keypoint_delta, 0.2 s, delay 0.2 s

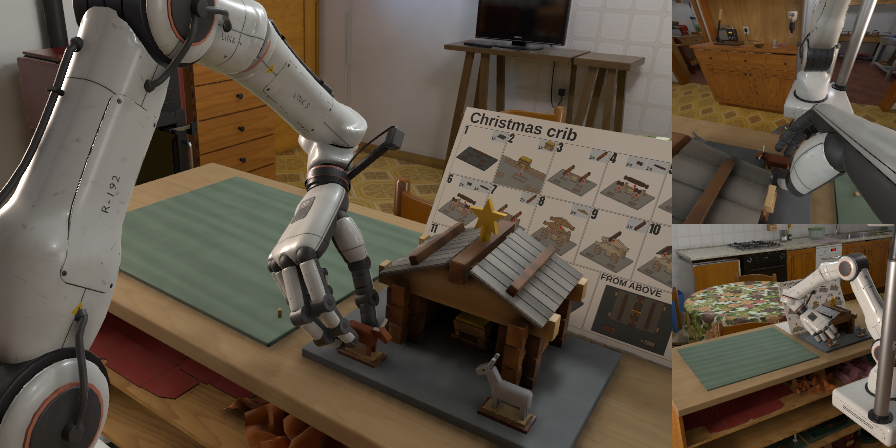R 30 444 705, 41 83 -37, -66 0 -75, 31, tips 21 40 177, 33 92 179, 9 92 179, -14 56 93, -31 56 84. Base. Camera 502, 0 39 92, 100 -1 0

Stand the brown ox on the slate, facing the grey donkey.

R500475500503501504497501497t500499500i500500500m500500500r500500501l501500499 B500500500
